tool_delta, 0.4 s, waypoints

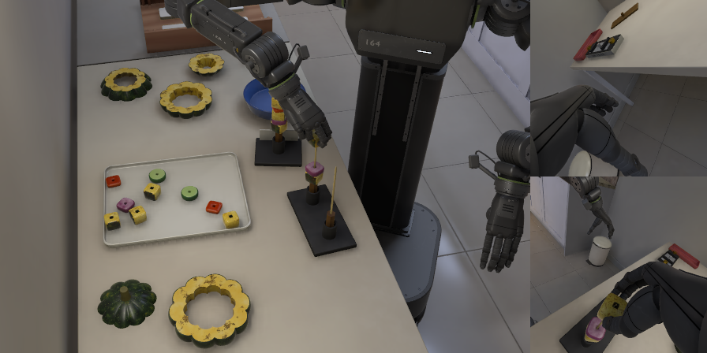R 108 844 992, 24 96 16, 56 0 -83, 25, tips 12 19 105, 20 57 105, 5 57 105, -8 36 47, -19 35 43. L 438 964 799, 0 100 0, 31 0 95, 81, tips 13 10 103, 18 -89 104, 3 -90 105, -11 -90 102, -24 -88 86. Base. Camera 1850, 0 70 72, 100 0 0

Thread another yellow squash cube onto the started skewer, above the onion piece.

R483499557500500500485t501522493i499491497m500490496r500500500l500500500 L500500500 B500500500
